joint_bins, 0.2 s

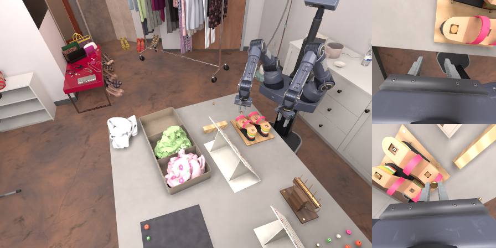R joints -12 46 -3 74 -20 65 -1, 567 -146 169, 0 0 -100, 34 -94 0, 19. L joints -49 48 -52 96 20 54 -35, 480 119 157, 0 0 -100, -50 -87 0, 55. Torso joints 558. Base. Camera 1646 380 1241, -49 -50 -71, -67 74 -7

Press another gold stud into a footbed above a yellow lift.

114 152 133 95 128 144 128 0 128 128 128 128 128 128 128 128 128 128 128 128
